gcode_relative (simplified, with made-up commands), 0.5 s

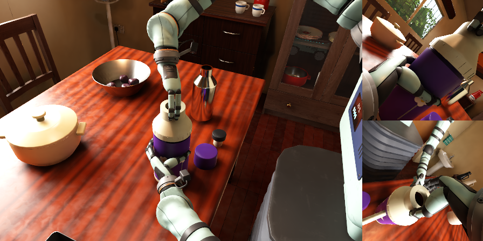R 449 -113 262, 1 0 -100, -50 87 0, 58, tips 12 4 104, 18 75 105, 3 75 105. L 447 -104 128, -3 -100 3, -100 3 0, 81, tips 14 13 102, 19 -97 98, 5 -97 100. Base. Camera 227 407 674, 28 -73 -63, -92 -38 4

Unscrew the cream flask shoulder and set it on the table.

T1 G91 G1 X0.2 Y0.5 Z1.3 A0.1 B0.1 C25.9 S59.8
T1 M100 (thumb) -2.7 -32.9 5.1
T1 M100 (index) 0.3 22.3 1.2
T1 M100 (middle) -0.6 11.0 1.0
T2 G91 G1 X-0.1 Y0.7 Z0.1
